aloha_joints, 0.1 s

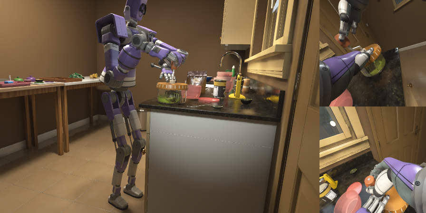R joints 27 14 12 129 33 -87 53, 479 -196 1111, 37 67 -64, 88 -48 0, 26, tips 17 24 124, 24 65 125, 11 66 124, -10 43 56. L joints 81 17 -97 105 22 -47 65, 413 -157 970, 13 -25 -96, -66 70 -27, 30, tips 56 -104 74, 27 -143 97, 4 -154 102, -18 -145 97. Torso joints 517. Base. Camera 1007 -1224 1099, -50 85 -19, 86 51 4
[1.406, 0.303, -1.686, 1.837, 0.391, -0.824, 1.130, 0.31, 0.056, -0.104, 0.074, 0.027, -0.143, 0.097, 0.004, -0.154, 0.102, -0.018, -0.145, 0.097, 0.465, 0.252, 0.209, 2.255, 0.578, -1.517, 0.934, 0.27, 0.017, 0.024, 0.124, 0.024, 0.065, 0.125, 0.011, 0.066, 0.124, -0.010, 0.043, 0.056, 0.517, 0.000, 0.000, 0.000]

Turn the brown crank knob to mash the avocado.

[1.427, 0.286, -1.707, 1.800, 0.482, -0.833, 1.109, 0.16, 0.056, -0.104, 0.074, 0.027, -0.143, 0.097, 0.000, -0.135, 0.118, -0.017, -0.135, 0.107, 0.607, 0.255, 0.151, 2.042, 0.555, -1.443, 0.899, 0.11, 0.022, 0.066, 0.105, 0.021, 0.050, 0.120, 0.006, 0.043, 0.114, -0.010, 0.043, 0.056, 0.517, 0.000, 0.000, 0.000]
